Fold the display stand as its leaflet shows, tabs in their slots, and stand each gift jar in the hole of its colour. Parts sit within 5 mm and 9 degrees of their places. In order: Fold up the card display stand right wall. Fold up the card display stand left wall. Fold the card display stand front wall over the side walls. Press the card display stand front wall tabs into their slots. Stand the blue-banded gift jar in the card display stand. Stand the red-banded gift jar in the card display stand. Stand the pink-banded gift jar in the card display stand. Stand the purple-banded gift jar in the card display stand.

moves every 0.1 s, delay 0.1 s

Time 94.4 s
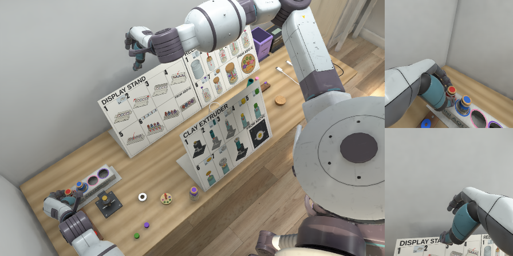C556 R446688457458590515473472592067t522514653i530602655m506602655e576651476 L376780361500574567600501499025t521466653i530421655m505420654e479764240

R538510537499508506500e545527513 L499489498t500505500i500495500m500494500
R539510538500508507500e545527510 L500479496t500508500i500491500m500492500
R539508539500508507500e547526508 L500471496t500509500i500489500m500490500
R540510538500508507500e546528505 L502475496t501510500i500489500m500490500
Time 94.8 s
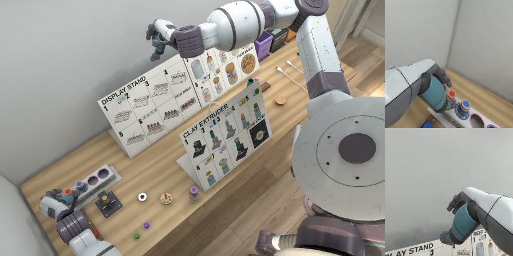C556 R462692473451585520487471595067t522514653i530602655m506602655e596662482 L375774360500574568600502499039t521473654i530413655m505413654e478762239

R539509538500508507500 L506474501t501510500i500489500m500489500
R538510537500508506500 L514477506500498500500t500510500i500490500m500490500
R538509538500508507500 L526477515500496500500
R539510538500508507500 L536479523500496500500e503506510
